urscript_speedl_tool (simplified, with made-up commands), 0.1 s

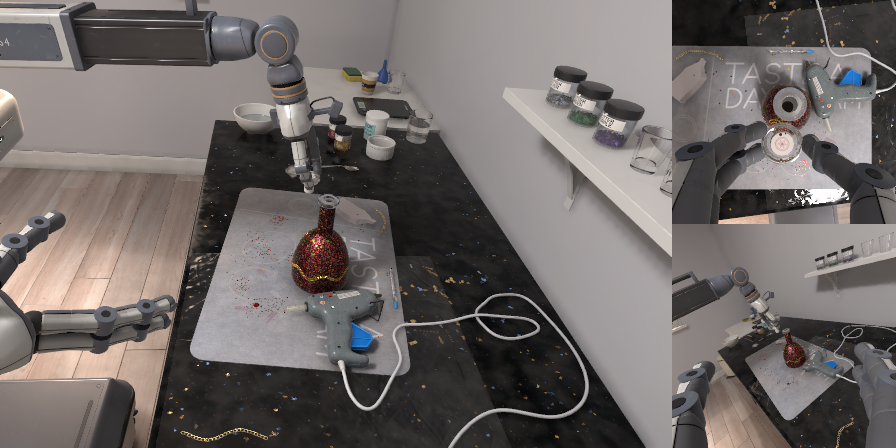R -185 320 359, 49 17 86, 82 25 -51, 126, tips 0 -75 146, 12 74 147, -12 74 147. L 1 447 806, 29 96 -2, -6 0 -100, 31, tips 0 24 146, 12 -23 147, -12 -24 147. Camera 690, 6 56 82, 99 -11 0

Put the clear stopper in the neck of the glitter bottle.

right: speedl(in_tool([0.000, 0.000, 0.000, 0.00, 0.00, 0.00]), a=5)
right: rq_move(0)
right: set_thumb([0.000, 0.000, 0.000])
right: set_index([0.000, 0.000, 0.000])
right: set_middle([0.000, 0.000, 0.000])
left: speedl(in_tool([0.002, 0.006, -0.004, -0.01, -0.02, -0.04]), a=5)
left: rq_move(223)
left: set_thumb([0.000, 0.000, 0.000])
left: set_index([0.000, 0.000, 0.000])
left: set_middle([0.000, 0.000, 0.000])
